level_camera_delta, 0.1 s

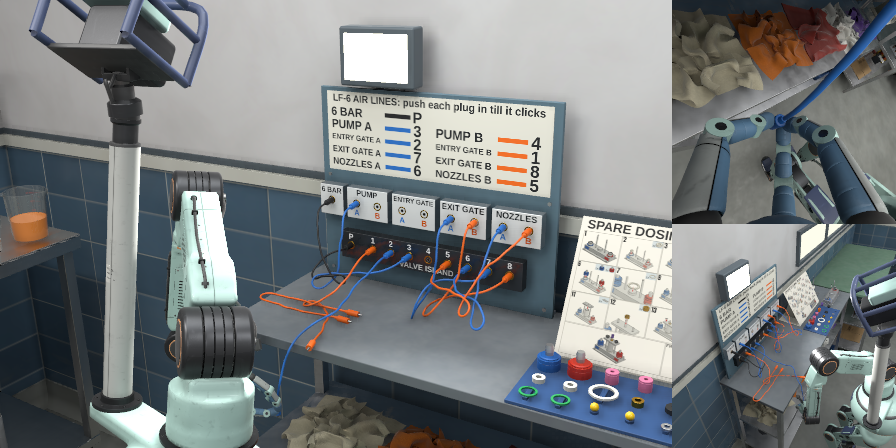R -170 958 1562, 75 66 -3, 2 -7 -100, 4, tips 0 -20 144, 5 3 147, -5 2 147. Base. Camera 1677, -1 32 95, 100 3 0

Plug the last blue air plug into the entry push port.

R494481495501501501527t500522489i469482471m532482471 B500500500
